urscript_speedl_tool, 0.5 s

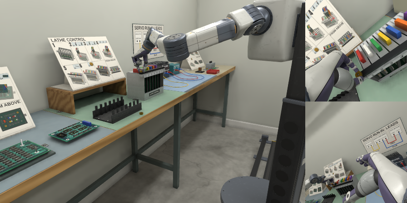R 506 -17 1576, -78 23 -58, -62 -31 72, 96, tips 15 -12 123, 21 106 124, 4 106 125, -13 107 122, -28 104 102. L -71 203 1295, 0 100 0, 83 0 -56, 5, tips 19 -33 124, 16 -60 125, 7 -45 62, -10 -43 56, -22 -42 51. Base. Camera 1216, 0 29 96, 100 1 0

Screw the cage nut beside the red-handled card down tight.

speedl(in_tool([0.000, 0.000, 0.000, 0.00, 0.00, 0.00]), a=5) # right
rq_move(0) # right
set_thumb([0.000, 0.000, 0.000]) # right
set_index([0.000, 0.000, 0.000]) # right
set_middle([0.000, 0.000, 0.000]) # right
set_ring([0.000, 0.000, 0.000]) # right
set_little([0.000, 0.000, 0.000]) # right
speedl(in_tool([0.001, -0.001, 0.000, 0.00, 0.00, 0.12]), a=5) # left
rq_move(255) # left
set_thumb([-0.003, 0.001, -0.002]) # left
set_index([-0.001, 0.002, 0.000]) # left
set_middle([0.000, 0.000, 0.000]) # left
set_ring([0.000, 0.000, 0.000]) # left
set_little([0.000, 0.000, 0.000]) # left
set_base([0.000, 0.000, 0.000])
